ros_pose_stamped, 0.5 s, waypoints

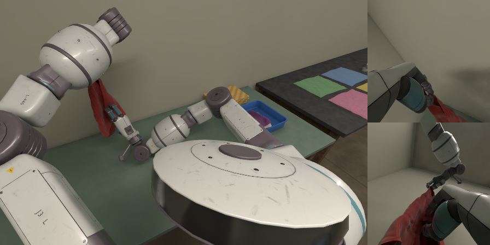R 874 79 264, 97 17 16, -16 -3 99, 30, tips 21 32 154, 29 82 155, 6 83 155. L 903 95 499, 30 28 -91, -67 -62 -42, 0, tips 22 -50 151, 31 -70 154, 6 -69 153. Base. Camera 83 150 773, 64 -40 -65, -57 -82 -5
right_pose: {position: {x: 0.8743, y: 0.0793, z: 0.2641}, orientation: {x: 0.417, y: 0.497, z: 0.583, w: 0.489}}
right_gripper: {position: 0.0304}
right_thumb: {thumb_x: 0.0212, thumb_y: 0.0320, thumb_z: 0.1536}
right_index: {index_x: 0.0295, index_y: 0.0825, index_z: 0.1550}
right_middle: {middle_x: 0.0058, middle_y: 0.0832, middle_z: 0.1546}
left_pose: {position: {x: 0.9027, y: 0.0948, z: 0.4989}, orientation: {x: -0.895, y: 0.391, z: -0.084, w: 0.196}}
left_gripper: {position: 0.0000}
left_thumb: {thumb_x: 0.0224, thumb_y: -0.0500, thumb_z: 0.1512}
left_index: {index_x: 0.0308, index_y: -0.0697, index_z: 0.1542}
left_middle: {middle_x: 0.0065, middle_y: -0.0692, middle_z: 0.1531}
base: {forward: 0.0000, left: 0.0000, turn_left: 0.000}

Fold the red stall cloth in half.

right_pose: {position: {x: 0.8733, y: 0.0794, z: 0.2680}, orientation: {x: 0.417, y: 0.497, z: 0.584, w: 0.489}}
right_gripper: {position: 0.0282}
right_thumb: {thumb_x: 0.0212, thumb_y: 0.0333, thumb_z: 0.1537}
right_index: {index_x: 0.0295, index_y: 0.0825, index_z: 0.1549}
right_middle: {middle_x: 0.0057, middle_y: 0.0823, middle_z: 0.1547}
left_pose: {position: {x: 0.9028, y: 0.0949, z: 0.4989}, orientation: {x: -0.895, y: 0.391, z: -0.084, w: 0.196}}
left_thumb: {thumb_x: 0.0239, thumb_y: -0.0690, thumb_z: 0.1435}
left_index: {index_x: 0.0294, index_y: -0.0548, index_z: 0.1479}
left_middle: {middle_x: 0.0067, middle_y: -0.0636, middle_z: 0.1504}
base: {forward: -0.0001, left: -0.0001, turn_left: 0.000}
